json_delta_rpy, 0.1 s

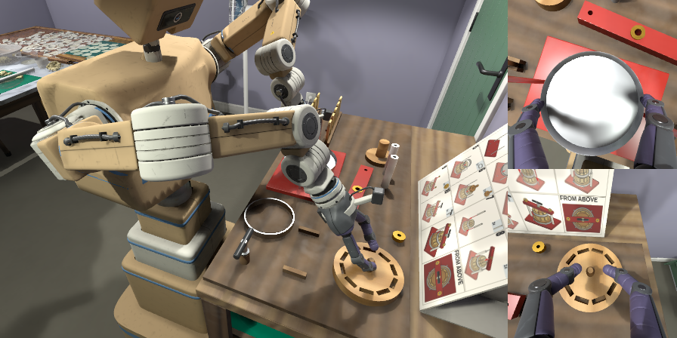R 596 -163 904, 64 -1 -77, -2 -100 0, 32, tips 0 -24 146, 0 24 147. L 409 139 885, 32 12 -94, 32 -95 -1, 126, tips 0 80 142, 0 -81 142. Base. Camera 516 -590 1394, -29 74 -61, 93 36 0

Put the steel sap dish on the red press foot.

{"left": {"position": {"x": 1.5, "y": -0.2, "z": 0.1}, "rotation": {"roll": -0.4, "pitch": -0.3, "yaw": 0.0}}}
